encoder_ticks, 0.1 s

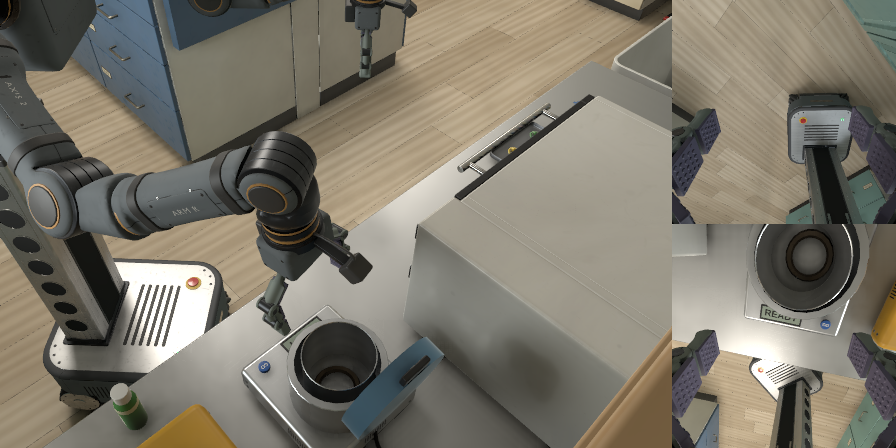R joints 47 38 70 34 -114 24, 572 -480 218, 12 4 -99, -58 -81 -10, 106. L joints 51 0 56 0 -107 0, 641 216 119, 0 0 -100, 0 -100 0, 106. Torso joints 784. Camera 618 -907 844, -2 66 -75, 100 4 1
2581,2485,2840,2431,756,2316,106,2629,2047,2688,2047,829,2047,106,784

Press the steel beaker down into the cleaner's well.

done
